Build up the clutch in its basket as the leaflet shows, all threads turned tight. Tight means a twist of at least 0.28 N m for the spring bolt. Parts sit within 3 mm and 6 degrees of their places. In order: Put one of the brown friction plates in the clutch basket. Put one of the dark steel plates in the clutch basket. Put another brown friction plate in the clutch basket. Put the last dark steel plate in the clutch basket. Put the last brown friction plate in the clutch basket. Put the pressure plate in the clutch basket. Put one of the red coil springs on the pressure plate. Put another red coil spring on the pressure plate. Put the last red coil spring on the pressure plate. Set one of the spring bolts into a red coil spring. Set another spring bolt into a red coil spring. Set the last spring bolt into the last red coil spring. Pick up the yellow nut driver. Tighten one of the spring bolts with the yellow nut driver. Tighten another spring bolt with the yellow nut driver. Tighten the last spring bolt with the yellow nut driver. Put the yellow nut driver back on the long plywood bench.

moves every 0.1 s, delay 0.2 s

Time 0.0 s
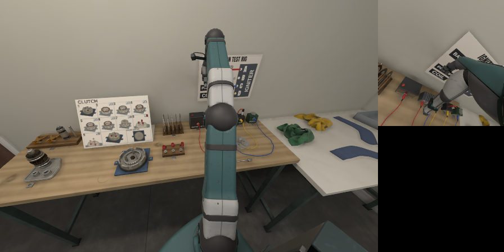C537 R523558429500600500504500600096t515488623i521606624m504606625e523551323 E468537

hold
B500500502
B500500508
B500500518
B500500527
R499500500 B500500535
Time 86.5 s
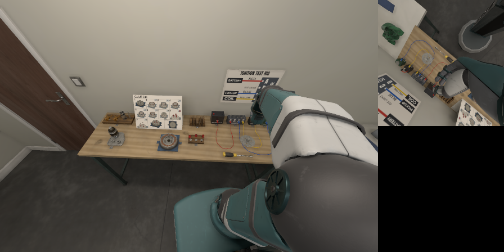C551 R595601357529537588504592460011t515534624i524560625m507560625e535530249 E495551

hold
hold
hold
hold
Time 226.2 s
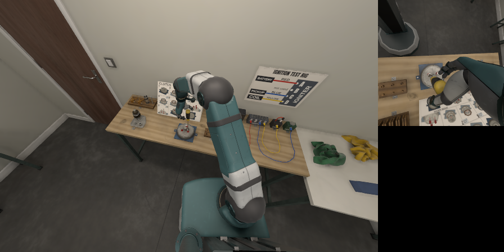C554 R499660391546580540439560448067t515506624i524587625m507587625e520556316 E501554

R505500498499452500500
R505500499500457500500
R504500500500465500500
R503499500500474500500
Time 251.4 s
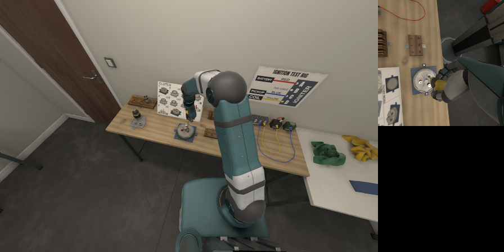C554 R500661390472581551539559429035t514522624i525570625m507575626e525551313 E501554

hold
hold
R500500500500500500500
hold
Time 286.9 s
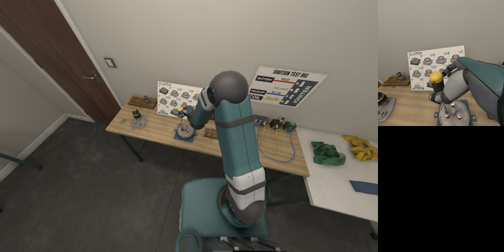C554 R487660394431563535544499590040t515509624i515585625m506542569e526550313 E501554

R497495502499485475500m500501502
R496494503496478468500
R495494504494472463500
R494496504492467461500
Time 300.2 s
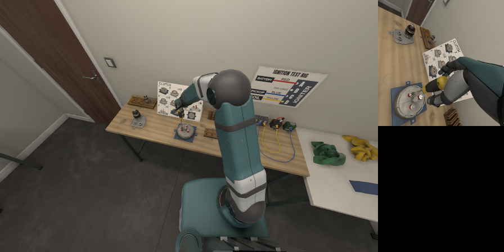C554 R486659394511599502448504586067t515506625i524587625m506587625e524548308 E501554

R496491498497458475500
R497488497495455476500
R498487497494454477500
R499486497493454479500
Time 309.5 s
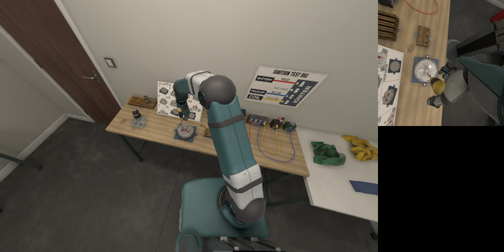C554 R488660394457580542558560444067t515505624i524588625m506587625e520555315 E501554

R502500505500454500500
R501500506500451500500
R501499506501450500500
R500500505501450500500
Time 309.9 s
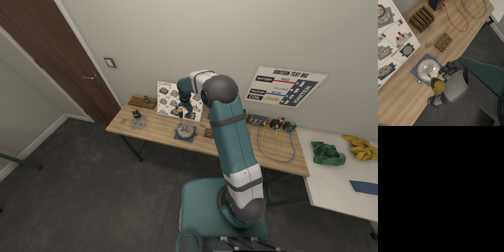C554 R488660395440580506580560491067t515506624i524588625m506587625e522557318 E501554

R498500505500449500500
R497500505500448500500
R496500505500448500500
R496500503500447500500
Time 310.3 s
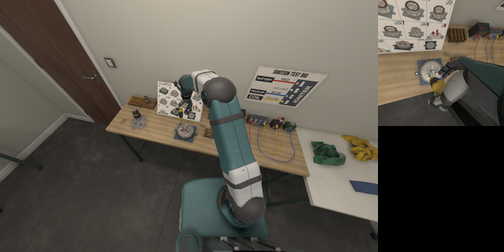C554 R488660395452580463563560549067t515506624i524588625m506587625e522562322 E501554

R495500502500446500500
R494500501501446500500
R494500500500446500500
R494500499500445500500
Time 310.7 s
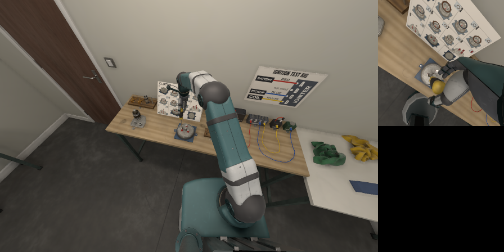C554 R487660396493580440509560579067t515506624i524588625m506587625e520568326 E501554

R494500498500444500500
R495500496500444500500
R496499495500445500500
R497500494500445500500
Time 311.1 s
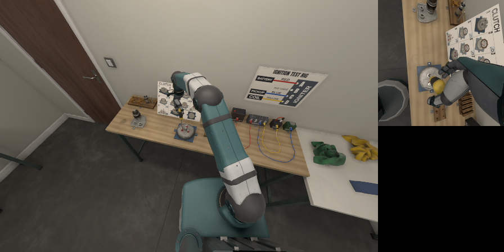C554 R486660395540580455448560560067t515506624i524588625m506587625e516572327 E501554

R498500494500444500500
R499500494500444500500
R501500494500445500500
R502499494500446500500
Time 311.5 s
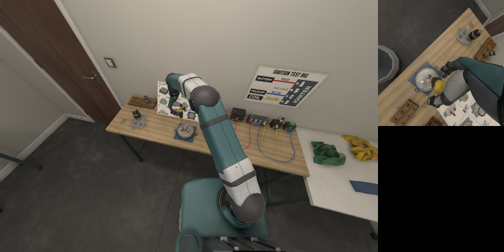C554 R486660395560580499420560502067t515506624i524588625m506587625e513569324 E501554

R503500495500447500500
R504500496500447500500
R504500496500447500500
R505500497500448500500
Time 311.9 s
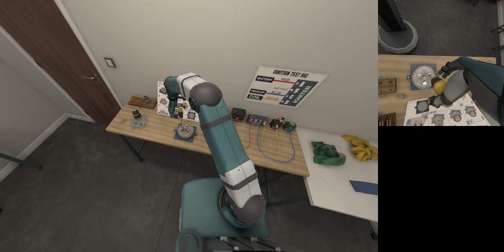C554 R486660394543580543443560444067t515506624i524588625m506587625e514562319 E501554

R506499498500450500500
R506499499499455499500
R504500500499461500500
R503500500500470500500
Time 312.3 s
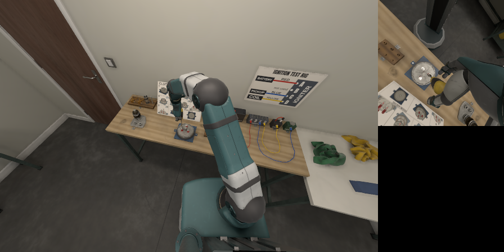C554 R487660394503580560496560420067t515506624i524588625m506587625e517557316 E501554

R502500500500479500500
R501500500500489500500
hold
hold
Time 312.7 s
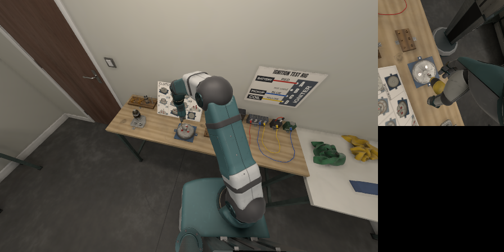C554 R487660394483580558522560423067t515506624i524588625m506587625e518556315 E501554

Rt500506500i500495500m500495500
hold
Rt500506500i500495500m500495500
R500500500500501500500t500505500i500495500m501495500
Rt500504500i500495500m501495500
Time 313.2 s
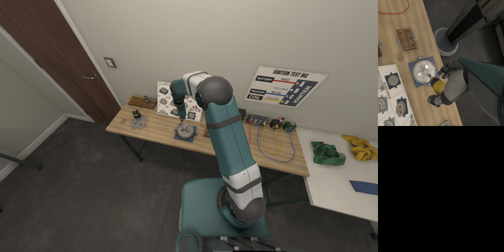C554 R487660394483580558522560423058t515511624i524583625m506583625e518556315 E501554

Rt500504500i500495500m500495500
Rt500504500i500495500m500495500
R501500500500501500500t500504500i500495500m500495500
Rt500504500i500495500m500495500
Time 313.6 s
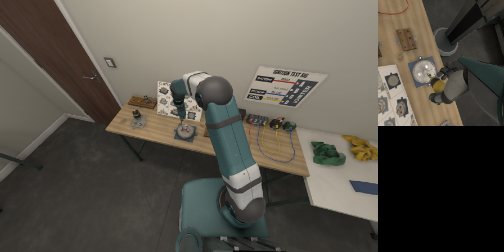C554 R487660394484580558521560423047t515516624i524577625m507577625e518556315 E501554

R500500500500501500500t500504500i500495500m500495500
Rt500504500i500495500m500495500
R500500500500502500500t500499500i500494500m500501500
R499500500500508500500t500503499i499498499m500498499
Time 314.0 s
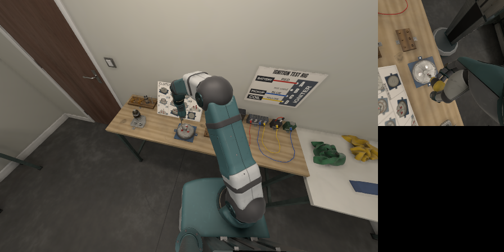C554 R487660394485580558520560423038t515519624i524571626m507572625e518556315 E501554

R498500500500516500500t501510499i499497499m500495499
R497501500500526500500t502515497i499495498m500493498
R496501500500534500500i499494499
R495501501501542500500t501513497i499493498m499491497
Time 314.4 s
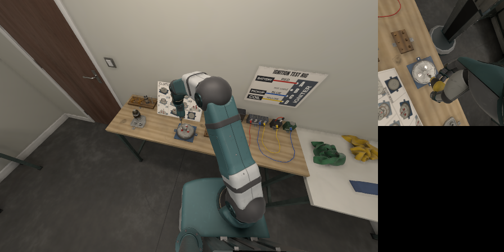C554 R487660394495580560507560420035t515521624i524570625m507572625e517557316 E501554

R494501503501548500500t501511498m499490497
R495501504501551500500
R496501505501552500500i499493499
R497501506501553500500
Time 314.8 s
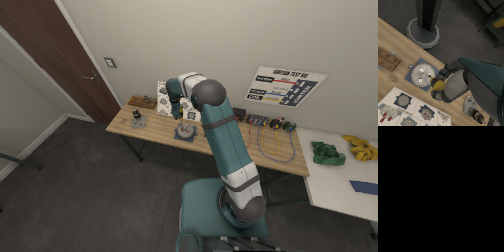C554 R486660394532580550458560432033t515523623i524570625m506572625e514562319 E501554

R499501507501554500500
R500501507501554500500
R501501507501555500500
R503501507501555500500
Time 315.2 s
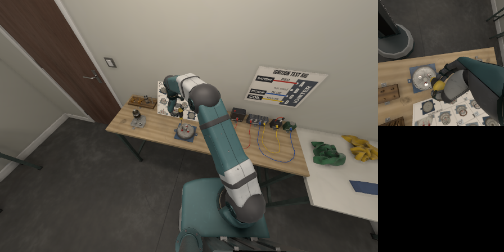C554 R486660394559580512422560482033t515523623i524570625m506573625e513568323 E501554

R504501506500556500500
R505501505500556500500
R506501504500556500500
R507501503500556500500
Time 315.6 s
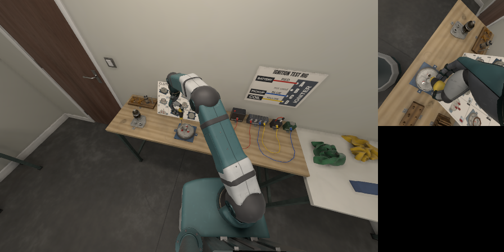C554 R486660395549580466434560546033t515523623i524570625m506572625e515572326 E501554

R508501502499556500500
R508501500499555500500
R508501499499554500500
R506501497499554500500
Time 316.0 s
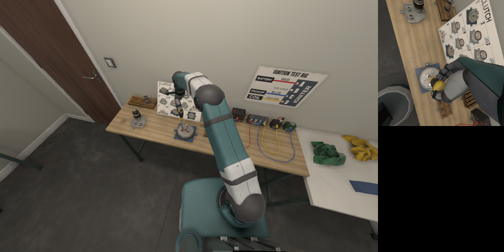C554 R487660396507581441489559580033t515523623i524569625m506572625e519569326 E501554

R506501496499554500500
R505501496499553500500
R504501495498552500500
R502501494498552500500
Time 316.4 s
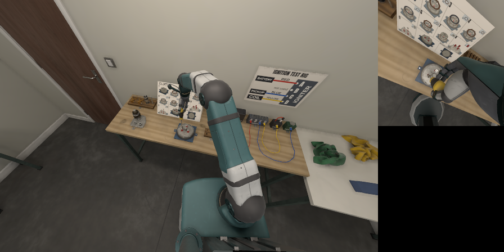C554 R488660396462580454550559563033t515523623i524569625m506572625e522562323 E501554

R501501494499551500500
R500501493499550500500t500511498
R499501494499550500500
R497501495500549500500
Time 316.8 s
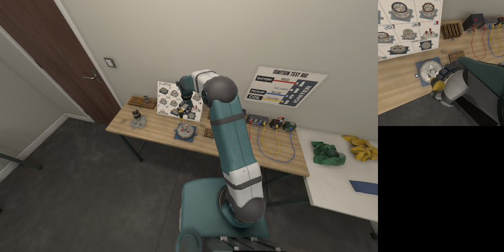C554 R488660395440580493579560510033t515523623i524569625m506572625e523557319 E501554

R496501495500548500500
R496501496500544500500
R496501498500538500500
R496501499501529500500
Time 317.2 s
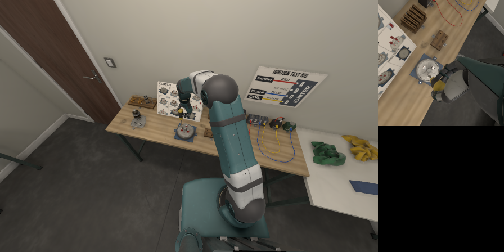C554 R488660394450580534566560455033t514523623i524569625m506572625e521555316 E501554

R496501500501521500500
R498501500501511500500
hold
hold
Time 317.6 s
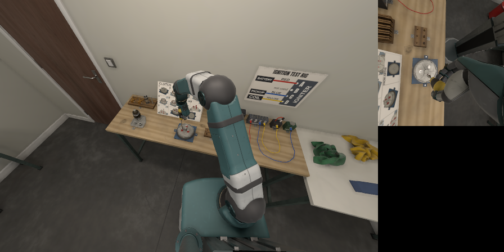C554 R488660394468580550544560433033t514523623i524569625m506571625e519555316 E501554

hold
Rt501505499i500497499m500495498
Rt500499500i500499500m500499500
Rt500498500i500502500m500502500
Rt500497500i500504500m500505500
Rt500490501i500514500m500513500
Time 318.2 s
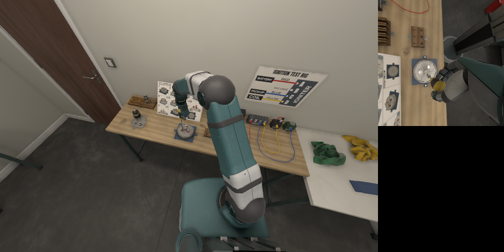C554 R488660394468580550543560432035t514521623i524569625m506571625e519555315 E501554

R499500501500498500500t501483501i500519500m500514500
R500499501500492500500t501488501i500513500
R502499501500484500500t501495500i500505500
R503499502500474500500t501500500
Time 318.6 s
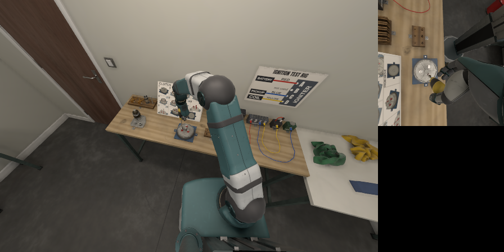C554 R487660394466580550545560434063t514508624i524586626m506585625e520555315 E501554

R503500503500466500500
R503500504501459500500
R502500505501454500500
R501499505500451500500
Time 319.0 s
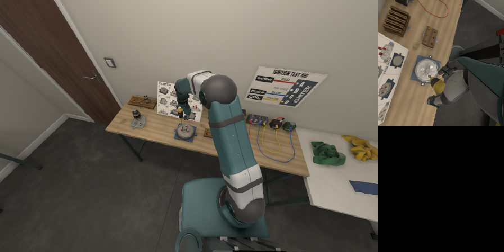C554 R488660394449580531568560458067t515506624i524588626m506587625e522555316 E501554

R501499506500450500500
R499500506500450500500
R498500505500449500500
R497500505500448500500
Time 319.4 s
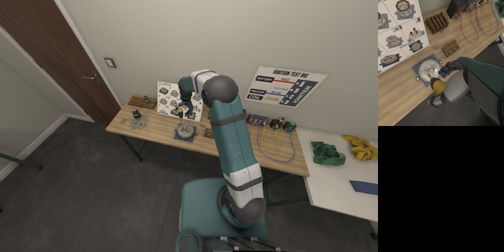C554 R488660395441580489579560514067t515506624i524588626m506587625e523559320 E501554

R497500504500448500500
R496501503500448500500
R495500502501446500500
R494500502501446500500
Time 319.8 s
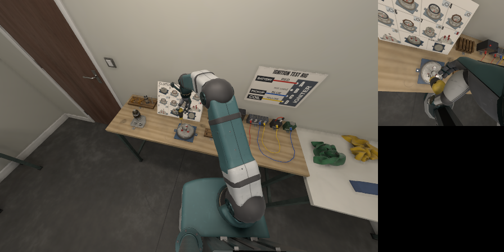C554 R487660396465580451546560565067t515506624i524588626m506587625e521565324 E501554

R494500500500445500500
R494500499500445500500
R494499498500445500500
R495500496500444500500
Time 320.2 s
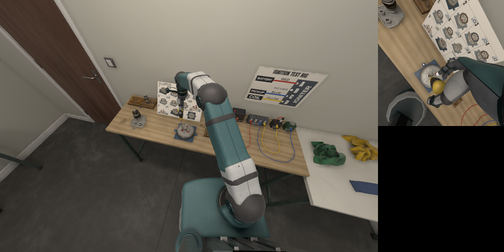C554 R487660396512580441484560578067t515506624i524588626m506587625e518570327 E501554

R496500495500444500500
R497500494500444500500
R498500495500445500500
R499499494500445500500
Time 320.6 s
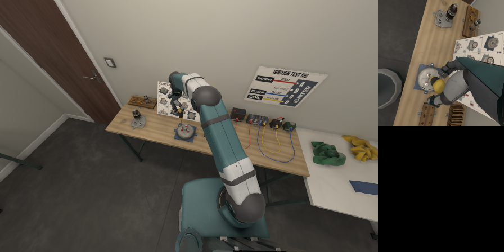C554 R486660395552580469431560541067t515506624i524588626m506587625e514571325 E501554

R501500494500445500500
R502500494500446500500
R503500494500447500500
R503499495500447500500
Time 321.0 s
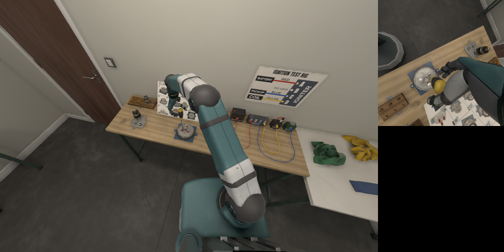C554 R486660395558580517423560478067t515506624i524588626m506587625e513566321 E501554

R504500496499447500500
R505500497499448499500
R506500499500450500500
R506499499500455500500
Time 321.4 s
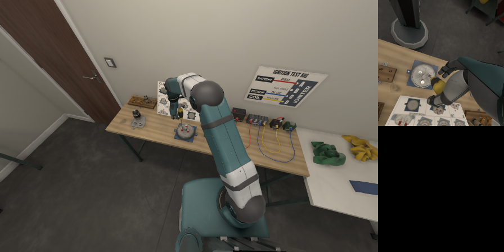C554 R486660394529580553462560430067t515506624i524588626m506587625e515560317 E501554

R505500500500461500500
R503500500500470500500
R502500500500479500500
R501500500500489500500
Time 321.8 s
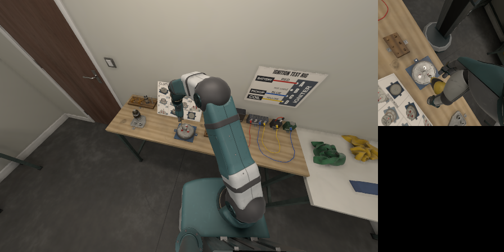C554 R487660394492580560511560421067t515506624i524588626m506587625e518556316 E501554

R500499501500496500500
hold
R500500500
Rt500506500i500495500m500495500
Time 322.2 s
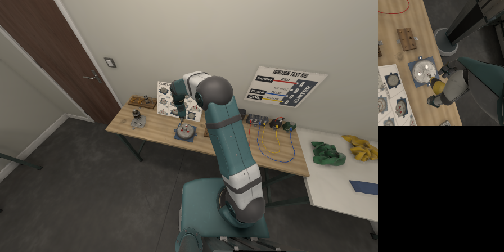C554 R487660394483580558523560424067t515506624i524588626m506587625e518556315 E501554

R501500500500501500500
R501501501t500505500i500496500m500495500
Rt500504500i500495500m500495500
R500500500500501500500t500504500i500495500m500495500
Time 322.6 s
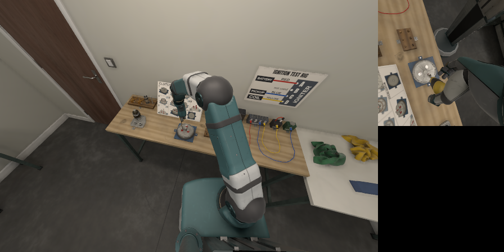C554 R487660394483580558522560423057t515511624i524583626m506582625e518556315 E501554

Rt500504500i500495500m500495500
Rt500504500i500495500m500495500
Rt500504500i500495500m500495500
R500500500500501500500t500504500i500495500m500495500
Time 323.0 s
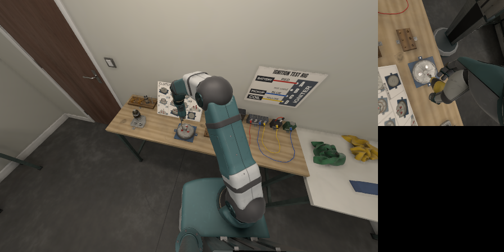C554 R487660394484580558521560423046t515516624i524577626m506576625e518556316 E501554

Rt500504500i500494500m500495500
Rt500499500i500494500m500501500
R500500500500501500500i500494500
R500500501500502500500i500494500
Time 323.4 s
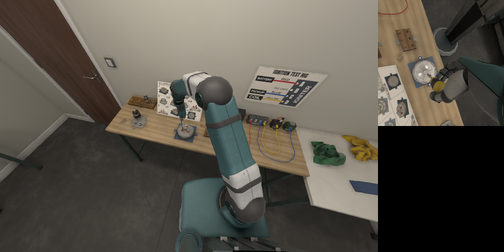C554 R487660394484580558521560423039t516518625i524570626m506574626e518556315 E501554

R499500500500508500500t500505499i500498499m500497499
R499501500500516500500t500510499i499498499m500495499
R497501499500526500500
R496501500500534500500t501509499i499496499
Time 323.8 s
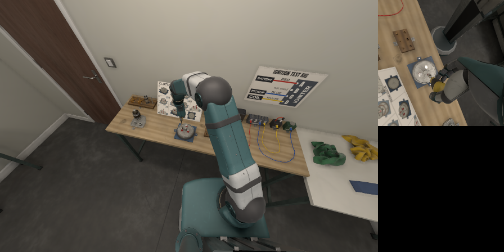C554 R487660394492580560511560421038t515518624i524568625m506573625e517557316 E501554

R495501502500542500500t501509499i499495499m500494499
R495501503500548500500t501511499m500493499
R495501503500551500500t501512498i499494498m500492498
R496501505501552500500t501513498i499493498
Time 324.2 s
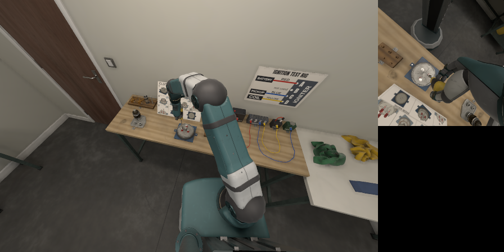C554 R487660394528580553464560428036t515520624i524568625m506574625e515561318 E501554

R497502506501553500500t501514497m500491497
R499502506501554500500
R500501507501555500500t501513498
R502501507500555500500
